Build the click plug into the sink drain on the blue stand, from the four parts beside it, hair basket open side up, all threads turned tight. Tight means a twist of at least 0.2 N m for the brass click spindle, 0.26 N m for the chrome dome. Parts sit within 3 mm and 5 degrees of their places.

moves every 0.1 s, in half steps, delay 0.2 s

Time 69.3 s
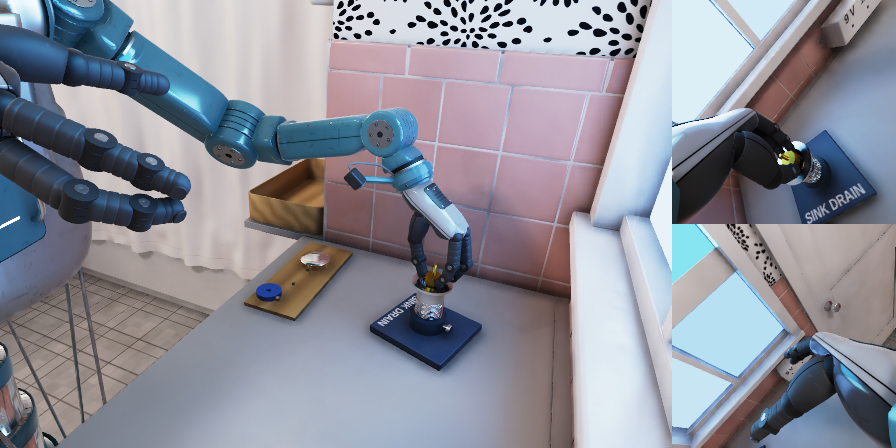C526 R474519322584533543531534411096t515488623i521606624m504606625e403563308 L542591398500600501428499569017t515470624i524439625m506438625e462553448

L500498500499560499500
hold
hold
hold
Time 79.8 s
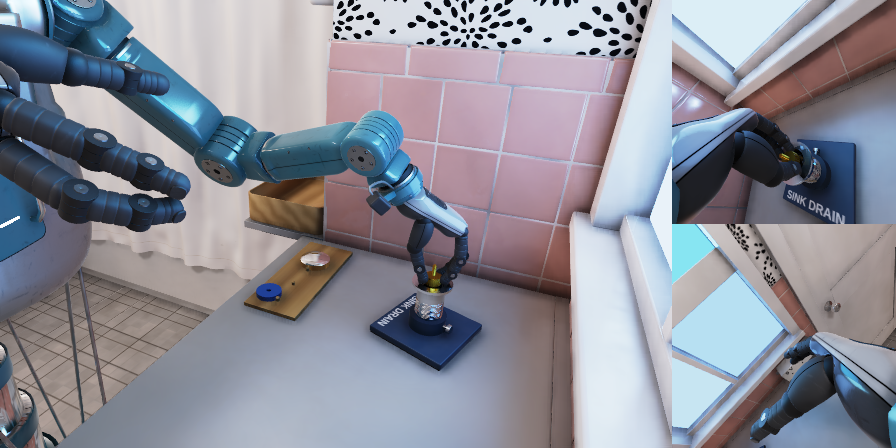C526 R474519322584533543531534411096t515488623i521606624m504606625e403563308 L542591398500600500400500497015t518469624i523438625m505439624e460558440

L503498500499504499500t497465484
L503500500499508499500
L503498500500516500500
L503498500500524500500t496465483m501514493
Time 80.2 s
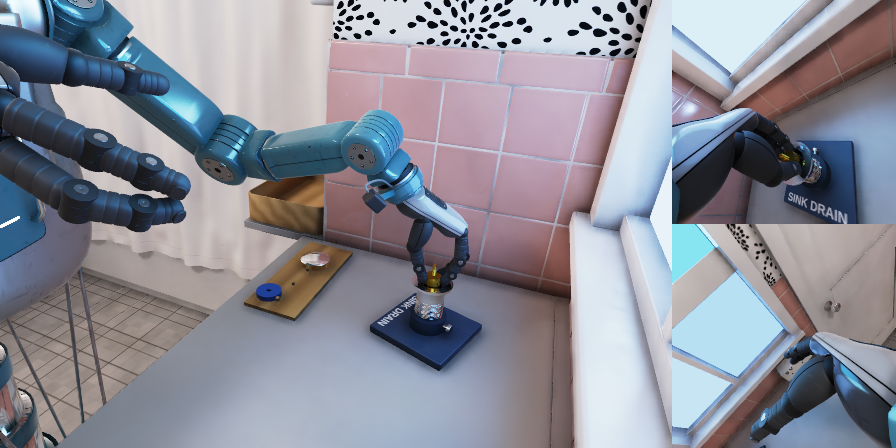C526 R474519322584533543531534411096t515488623i521606624m504606625e403563308 L542591398500600500400500501015t518469624i523438625m504439624e460558441

L503498500500520500500
hold
hold
L501498499499504499500t495465483
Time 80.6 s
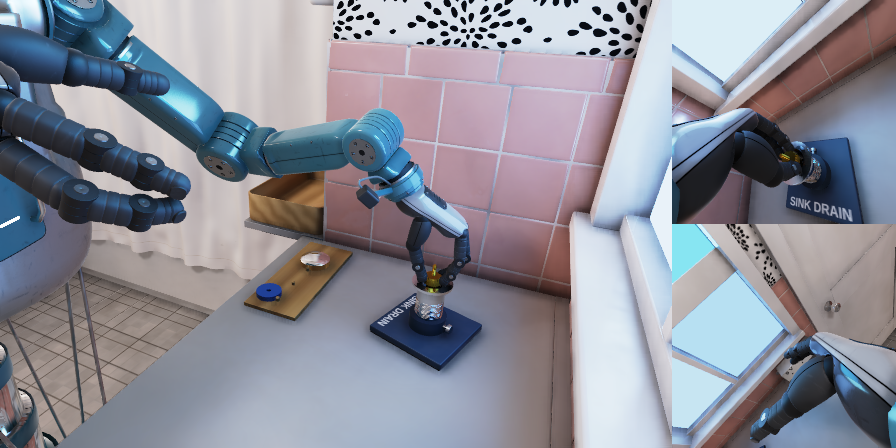C526 R474519322584533543531534411096t515488623i521606624m504606625e403563308 L542591398500600500401500514015t518469624i523438625m505439624e460557443

L501500499499508499500
L503498500500518500500
L503498500500526500500
L503498500500520500500t494466484i498517494
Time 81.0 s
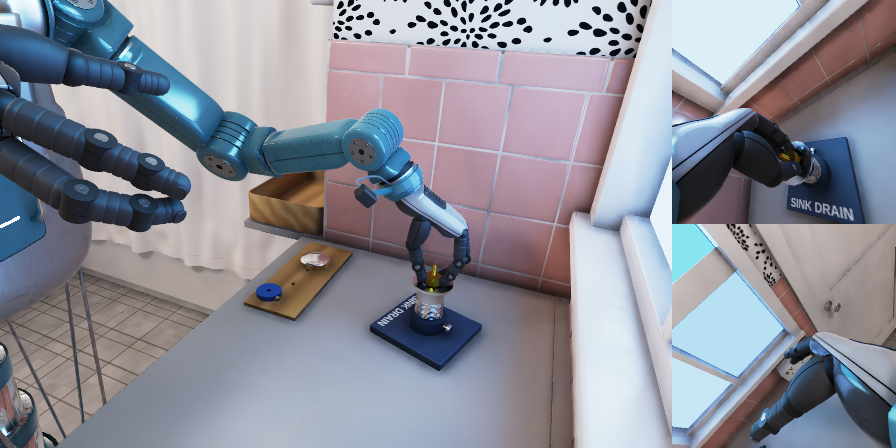C526 R474519322584533543531534411096t515488623i521606624m504606625e403563308 L542591398500600500401500516015t518469624i523438625m505439624e459557444

hold
hold
L500500500500500500500
Lt493465483
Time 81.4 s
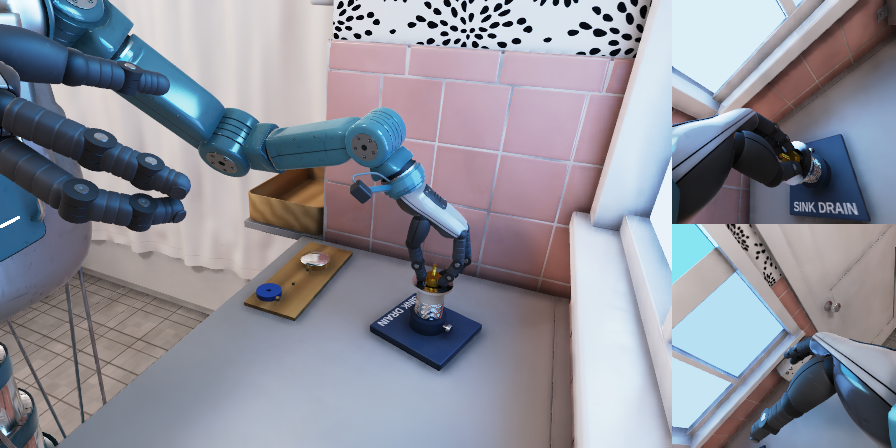C526 R474519322584533543531534411096t515488623i521606624m504606625e403563308 L542591398500600500404500528015t518469624i524438625m505439624e460556446

hold
hold
L500500500500500500500
Lt492466483
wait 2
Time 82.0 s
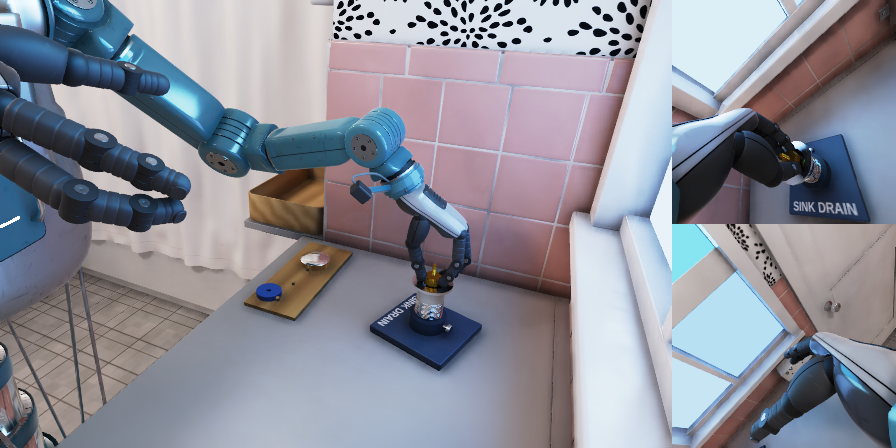C526 R474519322584533543531534411096t515488623i521606624m504606625e403563308 L542591398500600500404500526015t518469624i524438625m505438625e460557446

hold
L500500500500506500500e506488514
Le514472532
Le521460539
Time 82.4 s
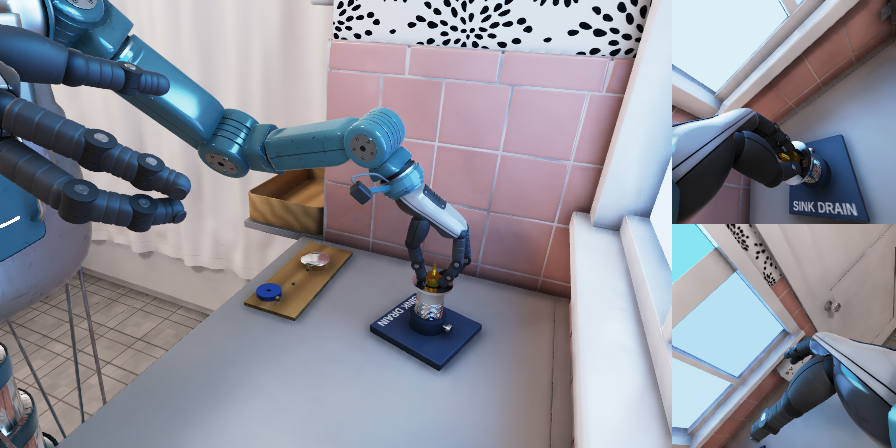C526 R474519322584533543531534411096t515488623i521606624m504606625e403563308 L542591398500600500403500526015t517468624i524438625m505438625e460557446

Lt491466484e523454537
Le521452533
Le521452527
Le519454523
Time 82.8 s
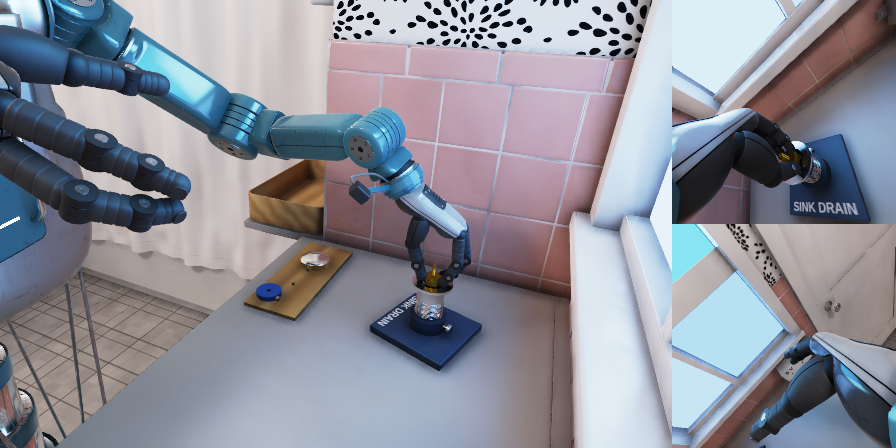C526 R474519322584533543531534411096t515488623i521606624m504606625e403563308 L542591398501600501404500527015t517468624i524438625m505438625e463550453

Le518454519
Le518454516
Le518454513
Le516456509
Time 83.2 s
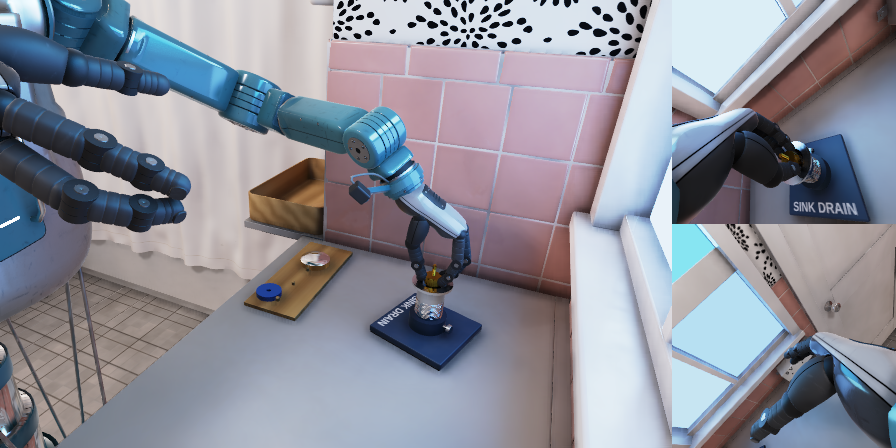C526 R474519322584533543531534411096t515488623i521606624m504606625e403563308 L542591398500600500404500527015t516468624i524438625m505438625e467540458

Le514458508
Le514458505
Le514458502
Le513456501
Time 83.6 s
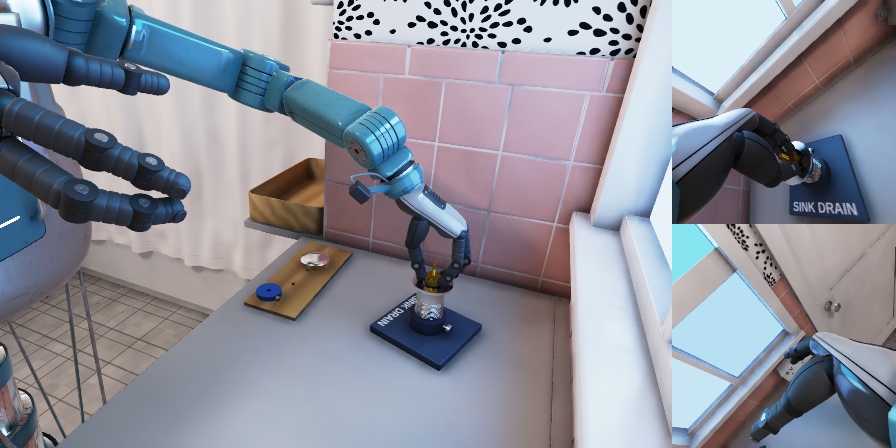C526 R474519322584533543531534411096t515488623i521606624m504606625e403563308 L542591398500600500404500527015t516468624i524438625m505438625e470531460

Le513458498
Le511460497
L501500501t494472488i498513495m500513494e511464494
Lt496489496i499505498m500505498e506476497
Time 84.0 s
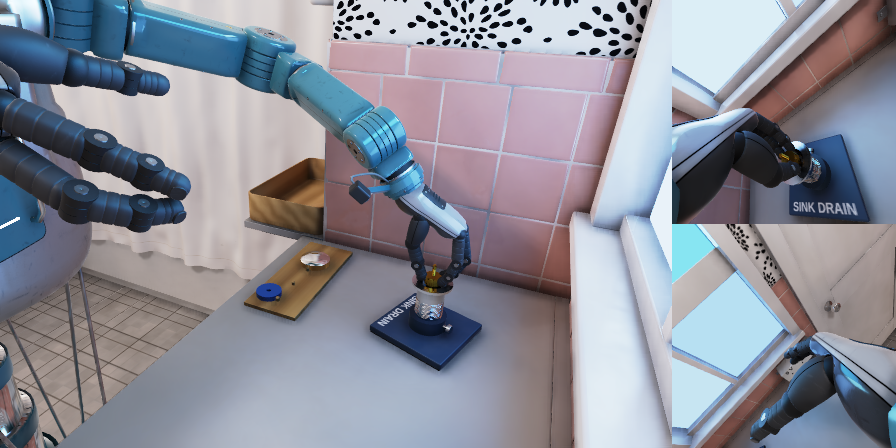C526 R474519322584533543531534411096t515488623i521606624m504606625e403563308 L542591398500600500404500527015t516468624i524438625m505438625e473522459

L503500500t500501500i500499500m500499500
Li500499500
L503496500t499501500i500498500m500498500
L501478499500494500500t498501500i500498500m500497500
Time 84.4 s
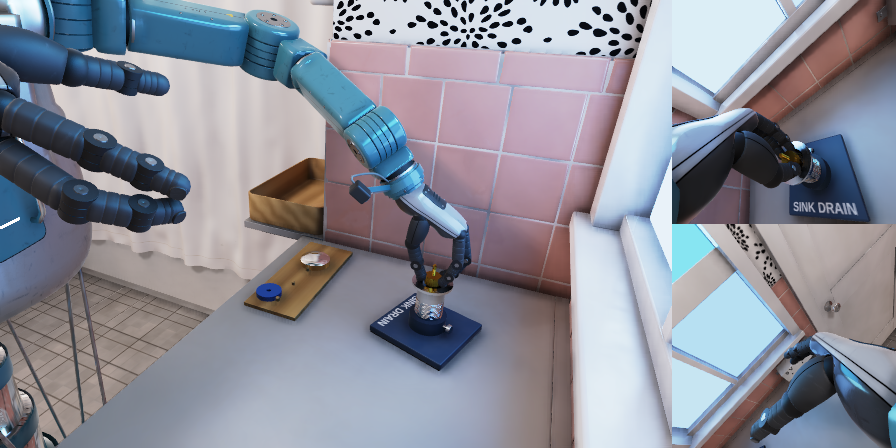C526 R474519322584533543531534411096t515488623i521606624m504606625e403563308 L542591398500600500404500528017t517470624i524437625m505438625e475517459

L500456500500486500500t498505500i500495500m500494500
L482444505500472500500t498510499i500490500m501489500
L461444513500460500500t499514500i500486500m501485500
L436462520500452500500m501490500
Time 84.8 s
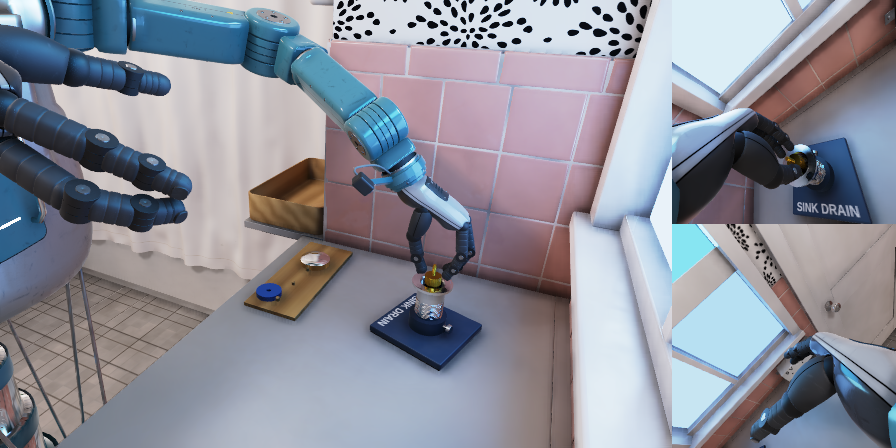C526 R474519322584533543531534411096t515488623i521606624m504606625e403563308 L542587398500600500403500523023t516472624i524435625m505434625e475516459

L415488528500448500500t500506500
L408508529500448500500t500502500e488498522
L411518529501450501500
L412526528501450501500
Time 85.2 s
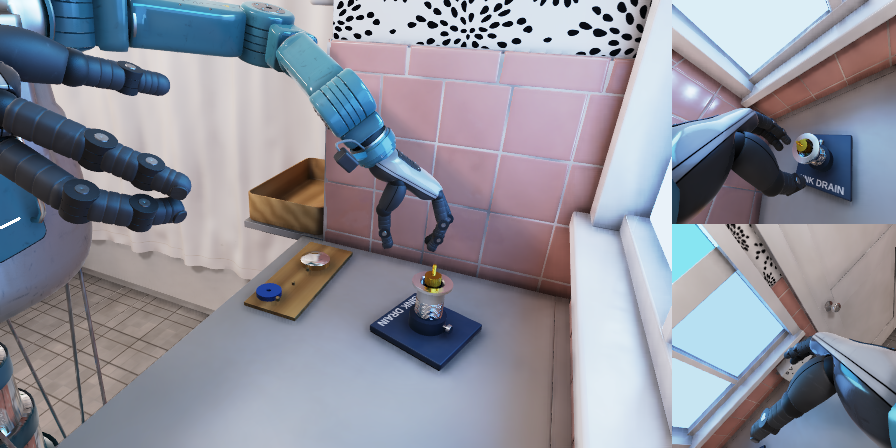C526 R474519322584533543531534411096t515488623i521606624m504606625e403563308 L530579402501600500400501490050t515485624i524421625m506421625e472514464

L412536528501446501500
L413540529501444501500
L411544529501444501500
L408544529501444501500e502530483
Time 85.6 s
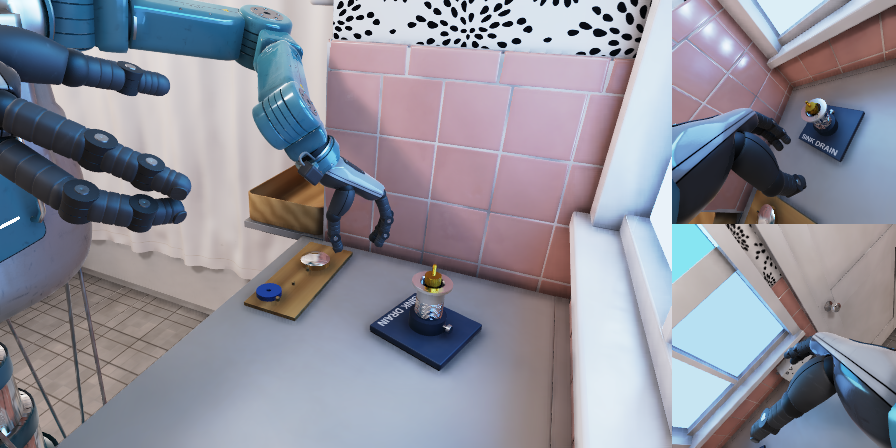C526 R474519322584533543531534411096t515488623i521606624m504606625e403563308 L511583408501600500411501455050t515486624i524421625m506421625e471516466

L408546529501444501500
L408546529501444501500
L409544528501446501500
L423536524501454501500
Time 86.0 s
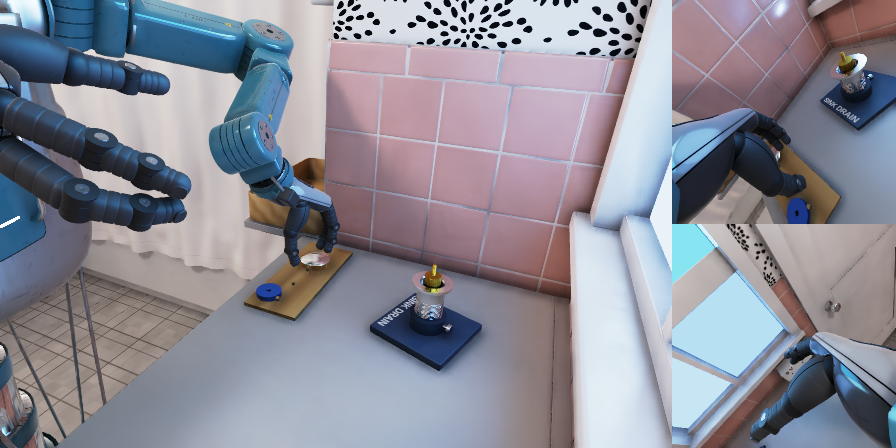C526 R474519322584533543531534411096t515488623i521606624m504606625e403562308 L492592414501600501436501423051t515486624i524421625m506421625e471523463

L441528519501464501500
L465516511500478500500
L486506503500492500500
hold
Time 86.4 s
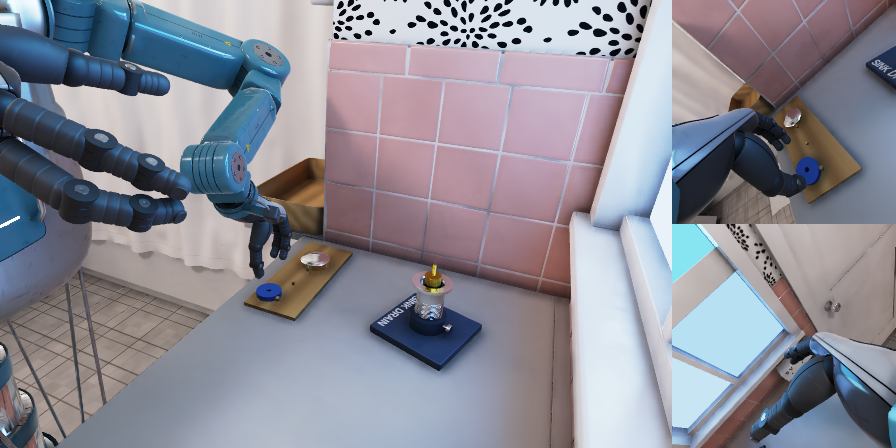C526 R474519322584533543531534411096t515488623i521606624m504606625e403563308 L476600420501600502465502406051t515486624i524421625m506421625e469531462

hold
hold
hold
L507520498
L514538497
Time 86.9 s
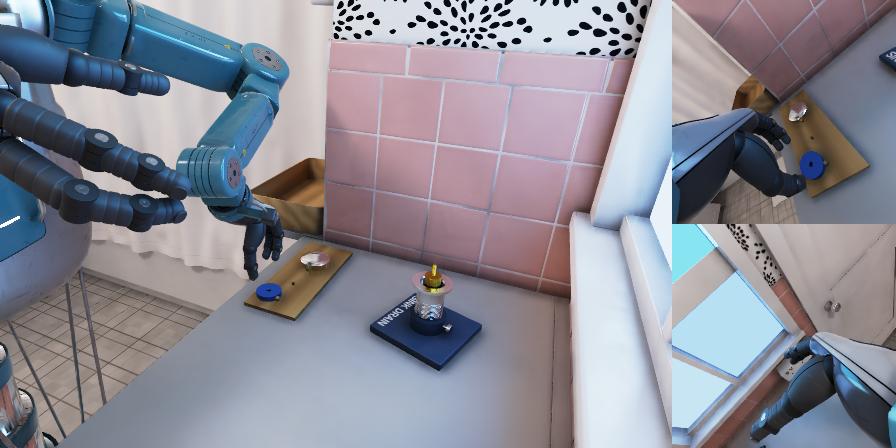C526 R474519322584533543531534411096t515488623i521606624m504606625e403563308 L474600420501600502469502405051t515486624i524421625m506421625e469531462

L513546498e502512486
L507544498
L504536498
L500530500
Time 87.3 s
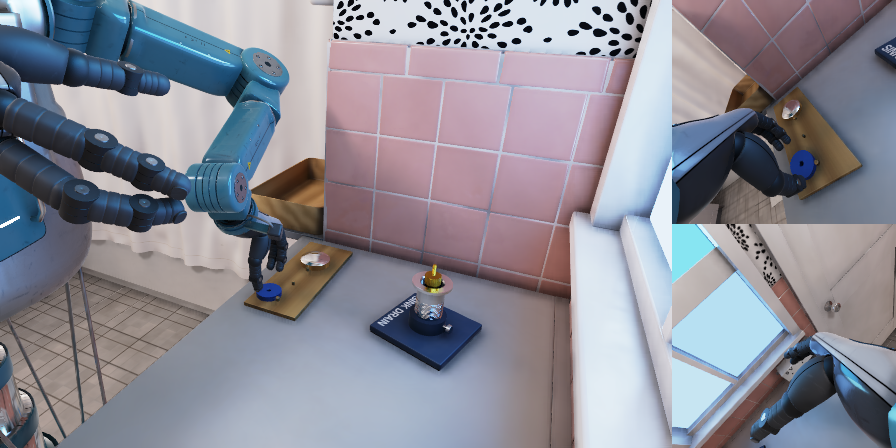C526 R474519322584533543531534411096t515488623i521606624m504606625e403563308 L476607420501600502469502405051t515486624i524421625m506421625e469533460

L501518501
hold
L499504501
hold
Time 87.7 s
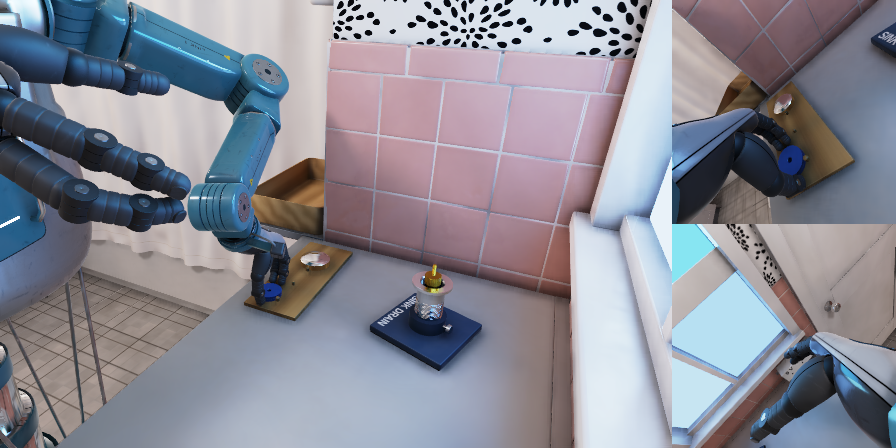C526 R474519322584533543531534411096t515488623i521606624m504606625e403562308 L477613420501600502469502405050t515486624i524421625m506421625e469536459

hold
Lt500495500i500505500m500504500
hold
Lt500495500i500505500m500504500
Lt500495500i500505500m500504500
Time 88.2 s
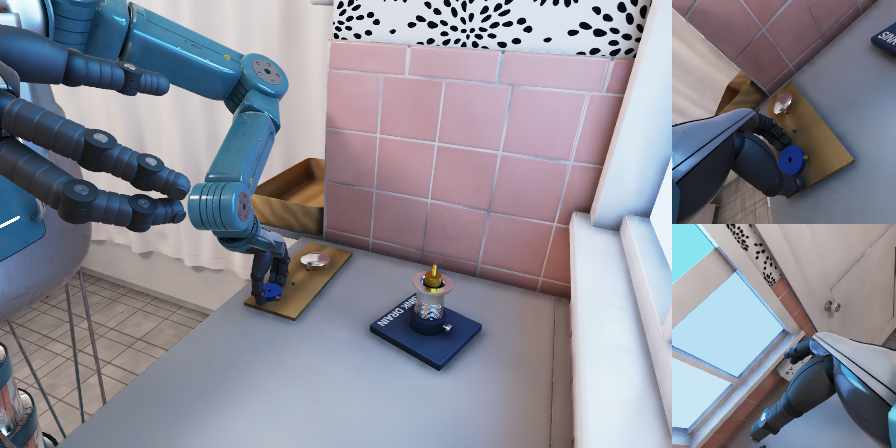C526 R474519322584533543531534411096t515488623i521606624m504606625e403563308 L477613419501600501469501405048t515485624i524423625m506422625e469536459

Li500505500m500504500
Lt500499500i500505500m500504500
Li500505500m500504500
Li500505500m500504500
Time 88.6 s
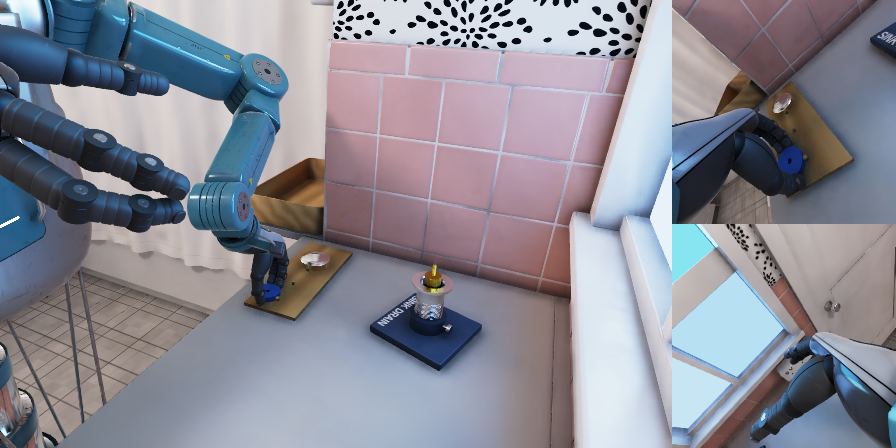C526 R474519322584533543531534411096t515488623i521606624m504606625e403563308 L477613419501600501469501405041t515484624i524429625m506427625e469536459

Lt500499500i500505500m500504500
Lt500499500i500505500m500504500
Li500505500m500504500
Lt500497500i499501500m500499500
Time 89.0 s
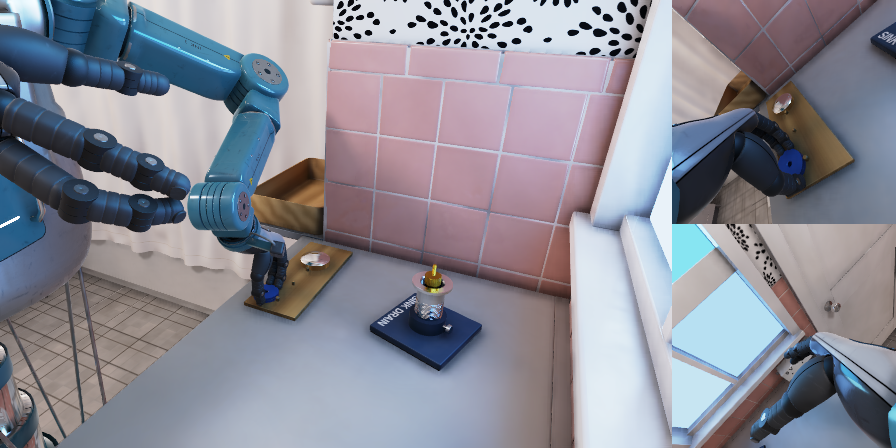C526 R474519322584533543531534411096t515488623i521606624m504606625e403563308 L477613419501600501469501405037t515485624i524434626m506432625e469536459

Lt501492499i499502499m500500499
Lt501487499i499503499m500502499
L500498500t501487499i499505499m500504499
L500488503t501487499m500505499
L508472500t500490499i499506498
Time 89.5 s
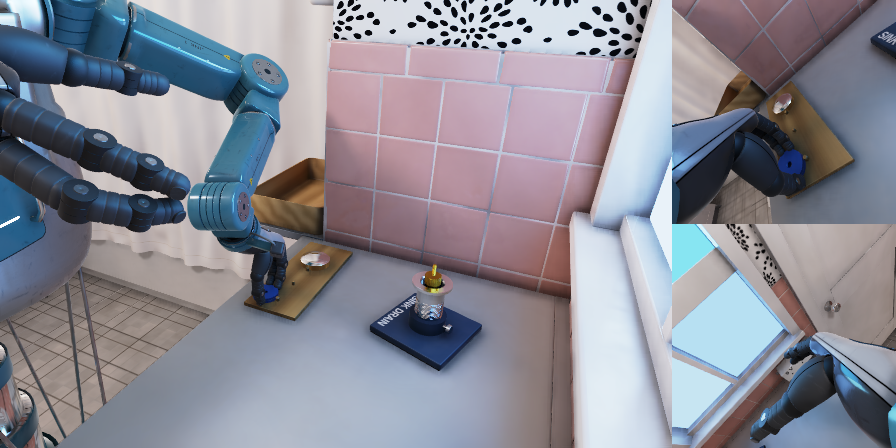C526 R474519322584533543531534411096t515488623i521606624m504606625e403563308 L477613419501600501469501405036t515484624i524436626m506432625e469536459

L520456494501502501500t500492499m500505499
L540448486501504501500
L566448479500506500500i500505499
L582450473500508500500m500504499e522468482
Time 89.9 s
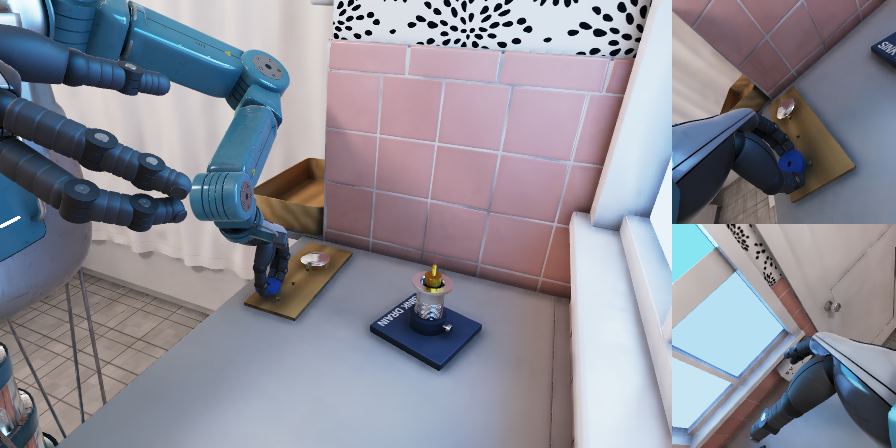C526 R474519322584533543531534411096t515488623i521606624m504606625e403563308 L479607419500600502468502405034t515483625i524436626m506432625e469533460

L587450471500508500500e523466475
L587450471501508499500
L587448471500508497500
L587450471499508499500
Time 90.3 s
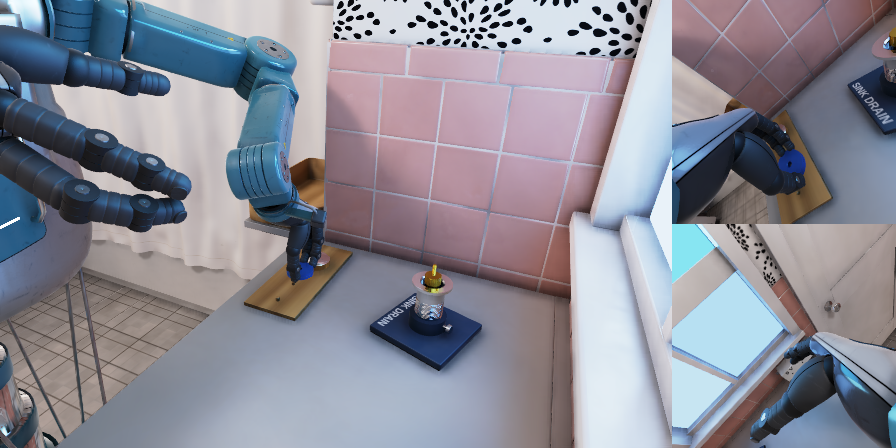C526 R474519322584533543531534411096t515488623i521606624m504606625e403563308 L494597414500600502464502407034t515484625i524436626m506433625e473527456

L587450471500508500500
L587456471500510500500
L591464469500510497500e518476454
L594478469500508497500t500489498m500505498e517480443
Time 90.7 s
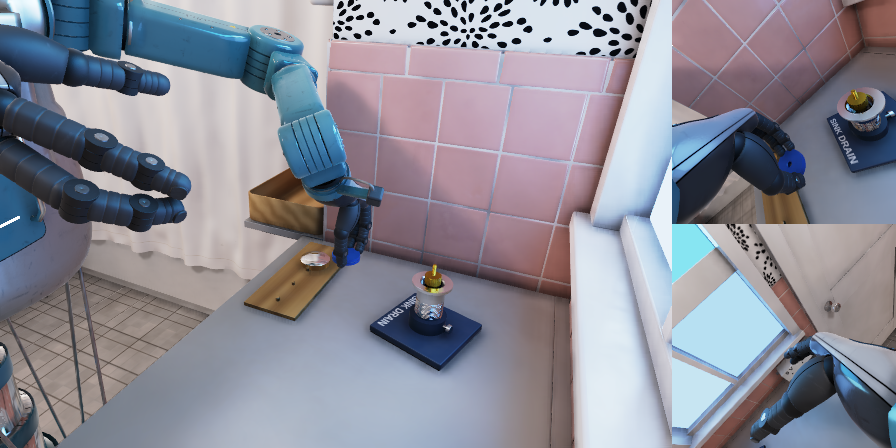C526 R474519322584533542531534411096t515488623i521606624m504606625e403562308 L513586408500600502458502409034t515484625i524436626m506433625e477522450

L594492469501506499500t501488498i499506498
L582504473500504500500m500506498
L566508479499504499500
L542508487
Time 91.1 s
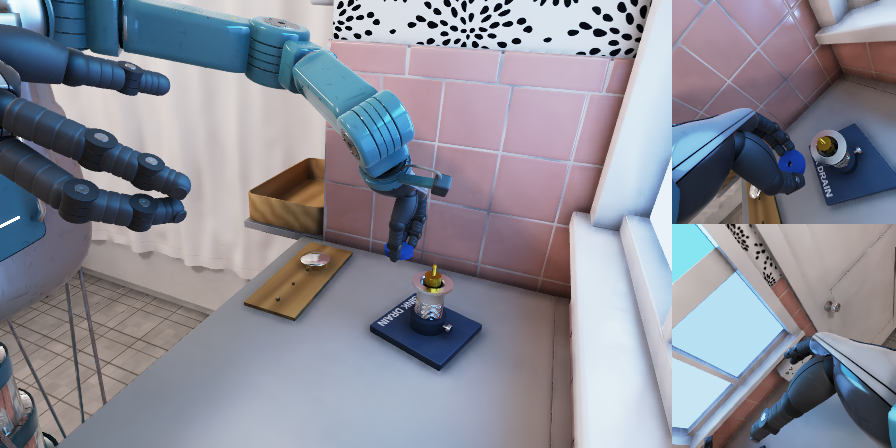C526 R474519322584533542531534411096t515488623i521606624m504606625e403562308 L532581402500600502453502412034t515483624i524436626m507433625e481518438

L518504495500502497500
L504502498t501490499i499505499m499505499
Lt500491499i499504499m499504499
hold
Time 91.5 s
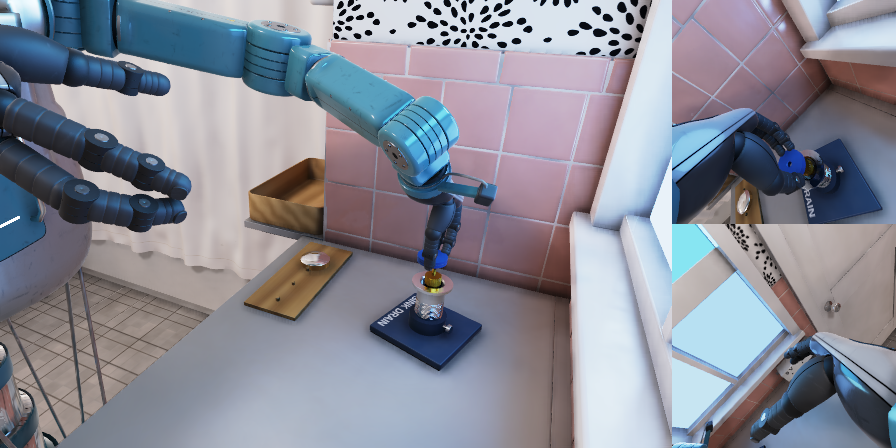C526 R474519322584533543531534411096t515488623i521606624m504606625e403562308 L542582399500600502452502413034t515483624i524436625m507433625e481519429

hold
L501502501
L503502500
L504500498
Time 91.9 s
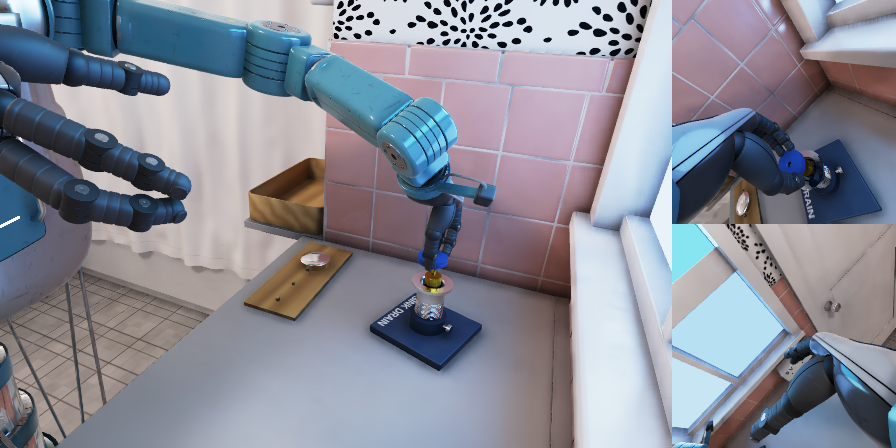C526 R474519322584533543531534411096t515488623i521606624m504606625e403562308 L542582399501600502451502413034t515483624i524436625m506433625e481519429

L506500500
hold
L504500501
L503506500
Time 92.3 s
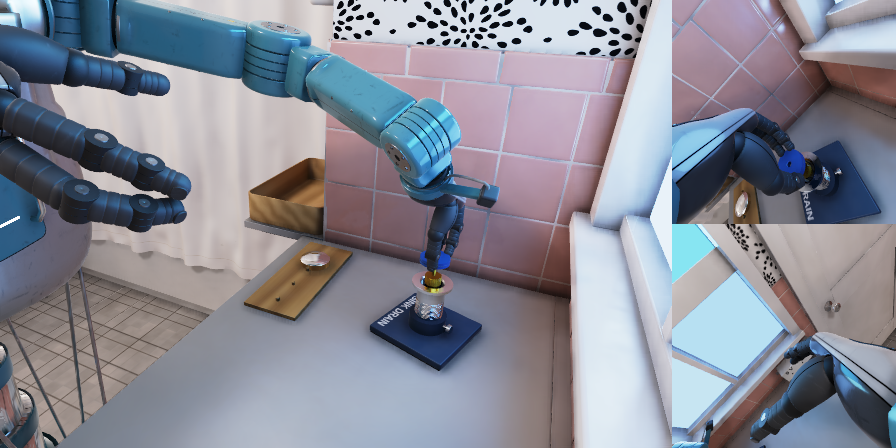C526 R474519322584533543531534411096t515488623i521606624m504606625e403562308 L543582399501600502451502413034t515483624i524436625m506433625e481519428

L503514500
L500518500
L500518500
L500518500
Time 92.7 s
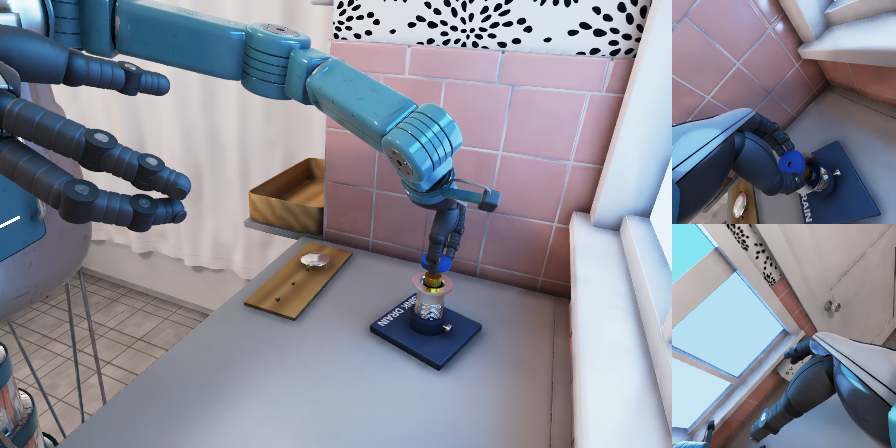C526 R474519322584533543531534411096t515488623i521606624m504606625e403562308 L544584399501600502451502413034t515483624i524436625m506433625e481520427

L500516500
hold
hold
L500500500
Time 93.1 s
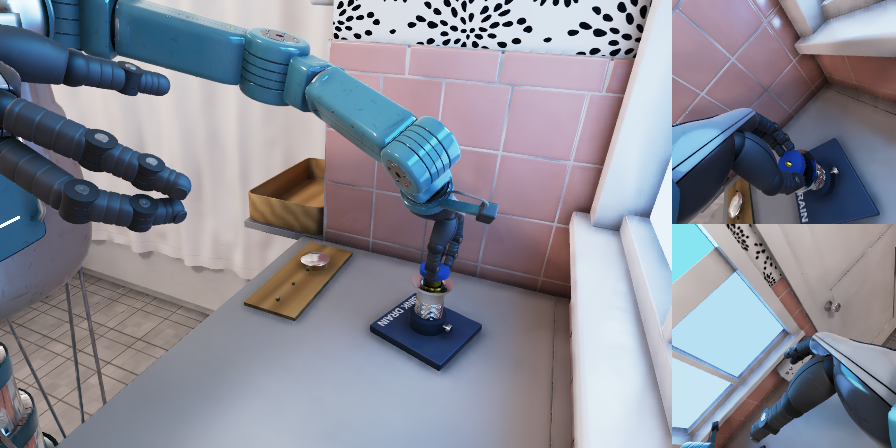C526 R474519322584533543531534411096t515488623i521606624m504606625e403562308 L543587399501600502451502413034t515483624i524436625m506433625e481522426

hold
hold
Lt500496499i500502499m500502499
Lt500499500i500501500m500501500
Lt500501500i500499500m500499500
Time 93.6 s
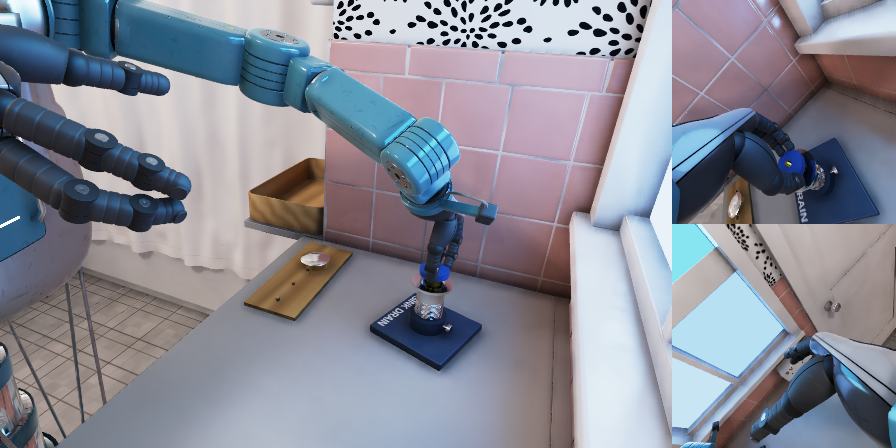C526 R474519322584533543531534411096t515488623i521606624m504606625e403562308 L543587399501600502451502413034t515483624i524436625m506433625e481522426

L500496500t500501500i500498500m500498500
L500474500499504501500t500502500i500497500m500497500
L495454506496510502500t500503500i500497500m500497500
L474452528496518502500t500507500i500488500m500489500e501464582
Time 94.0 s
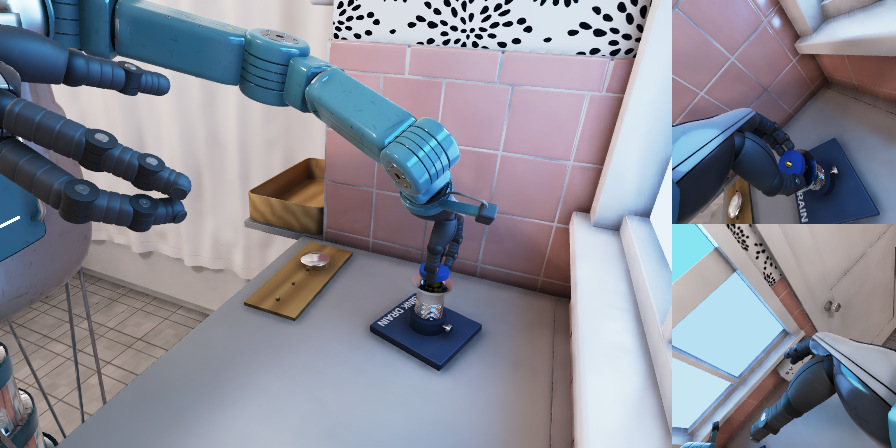C526 R474519322584533543531534411096t515488623i521606624m504606625e403563308 L543587399501600502451502413037t514485624i524435626m506431626e481522427

L451464556499526501500t501511500i500482500m500485500
L432484574500528503500i499483500m500486500
L427504579500528500500t500504500
L427524579500532500500t500499500
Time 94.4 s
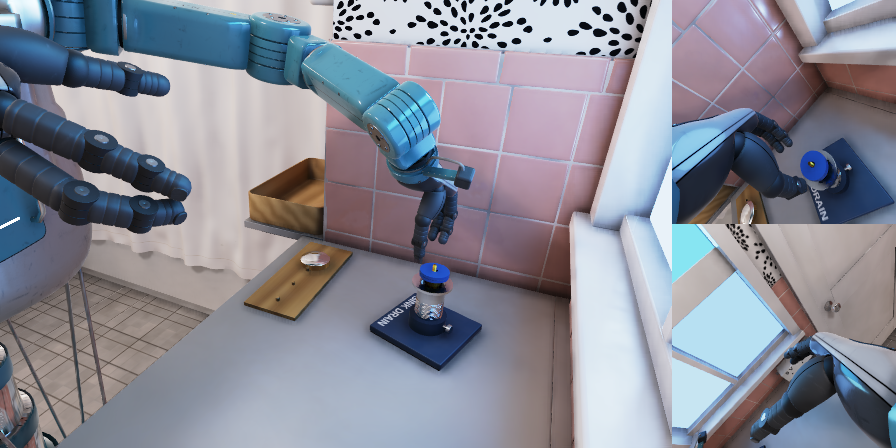C526 R474520322584533543531535412096t515488623i521606624m504606625e403563308 L538578404501600500441500419054t515491624i525424626m506421626e481516442

L430534577501534501500t500497500
L429542574500534503500
L431546572499532501500
L432548574500530500500
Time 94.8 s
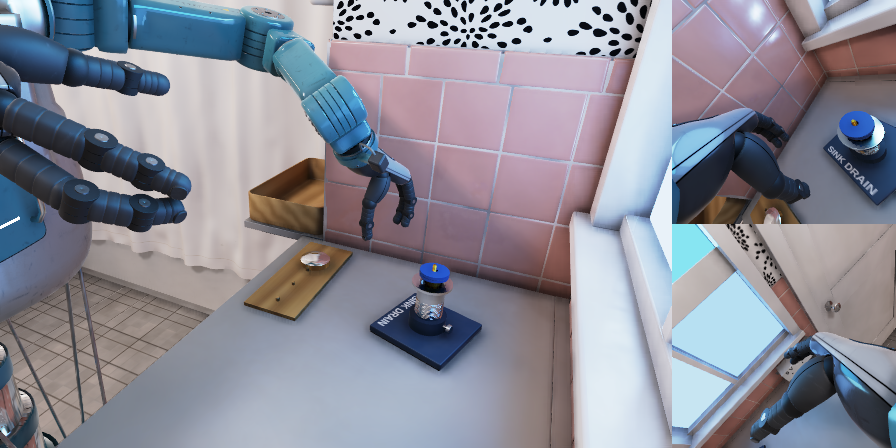C526 R474519322584533543531534412096t515488623i521606624m504606625e403563308 L523582421501600500424501435066t515494624i524414626m506413626e471515467

L432548574500530500500
L434546572500530500500
L436544569500530500500
L443540559500524500500
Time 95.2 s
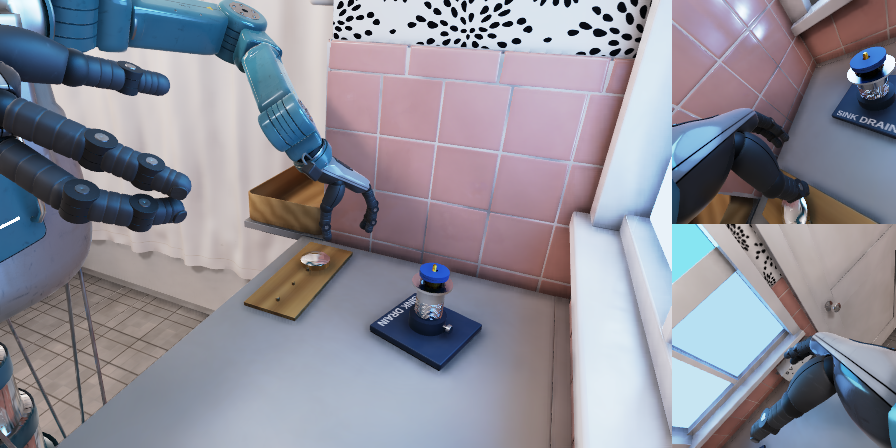C526 R474519322584533543531534412096t515488623i521606624m504606625e403563308 L509592436501600500411501454065t515493624i524414626m506413626e456514485

L455532546501518501500
L476516526501510501500
L493506510500504500500
hold
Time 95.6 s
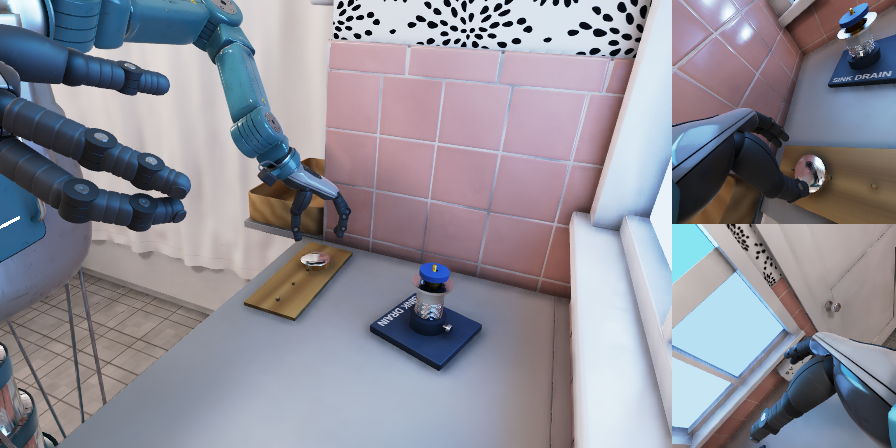C526 R474519322584533543531534411096t515488623i521606624m504606625e403563308 L497600448501600500404501471065t515493624i524413626m506413626e443510493

hold
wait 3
L501498499
hold
hold
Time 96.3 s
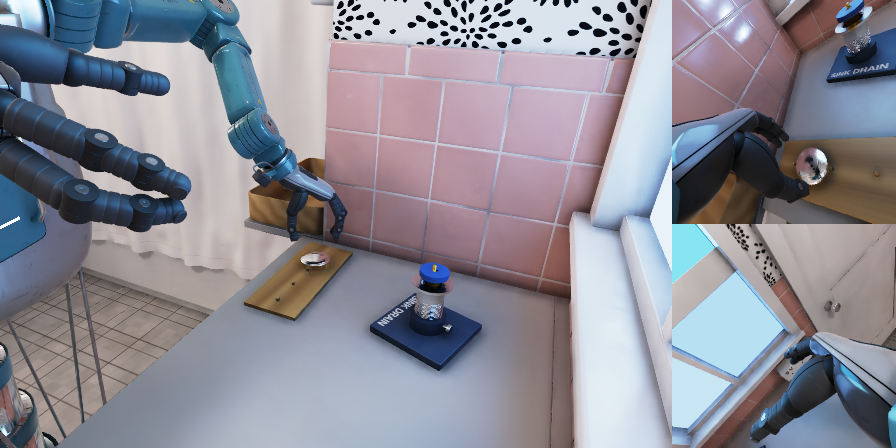C526 R474519322584533543531534411096t515488623i521606624m504606625e403563308 L496601450501600500404501473065t515493624i524413626m506413626e442509494

hold
L503518494
L504538490
L504546490
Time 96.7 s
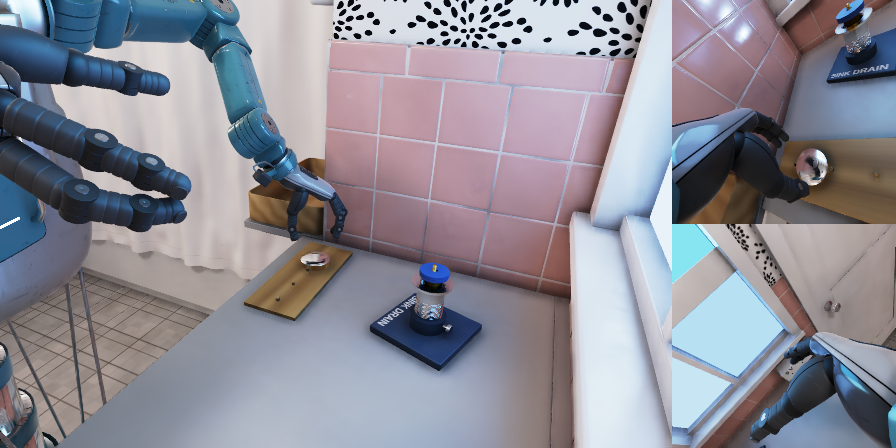C526 R474519322584533543531534411096t515488623i521606624m504606625e403563308 L496601449501600500404501473065t515493624i524413626m506413626e442509494

L504544493
L501538496
L499530499
L500518500
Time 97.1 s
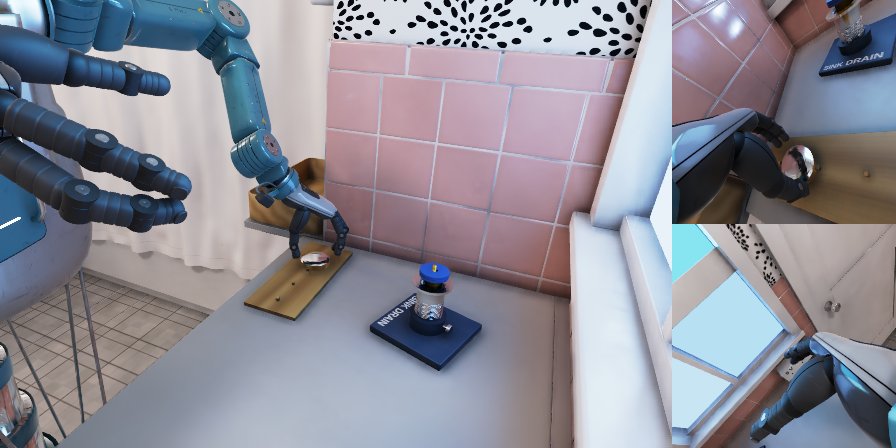C526 R474519322584533543531534411096t515488623i521606624m504606625e403563308 L497610447501600501404501473065t515493624i524413626m506413626e448513491

hold
Lm501500500
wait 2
Lt500495500i500504500m500505500
L497502500
Li500504500m500505500
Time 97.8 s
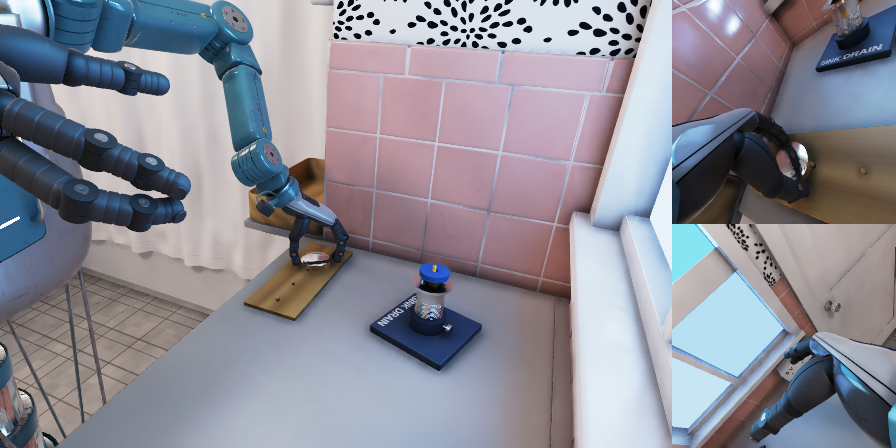C526 R474519322584533543531534411096t515488623i521606624m504606625e403563308 L497613447501600500404501473065t515494624i524413626m506414625e449515489

Lt500495500i500504500m500505500
Lt500495500i500505500m500505500
Lt500495500i500505500m500505500
Lt500495500i500505500m500502500
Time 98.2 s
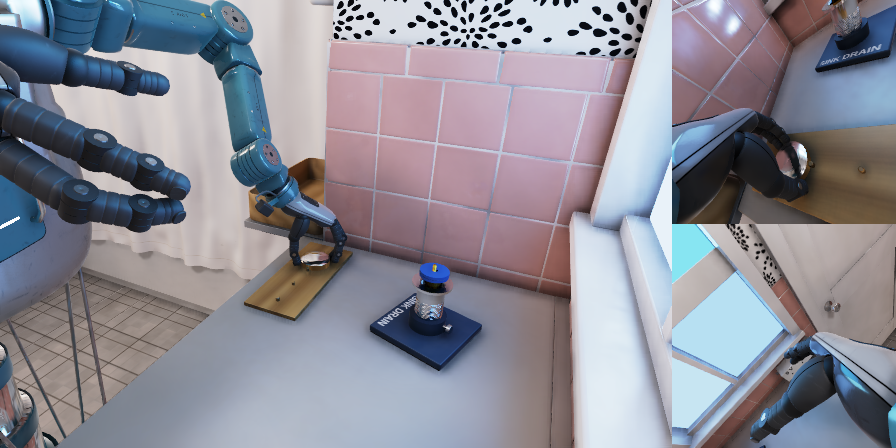C526 R474519322584533543531534411096t515488623i521606624m504606625e403563308 L497613447501600500404501473058t515491624i523418626m506419625e449515489

Lt500498500i500501500
Lt501493500i500502499m500503499
Lt501488499i500504499m500505498
L500498500t501486499i500505499m500506498
L500488500i500506500m500506499
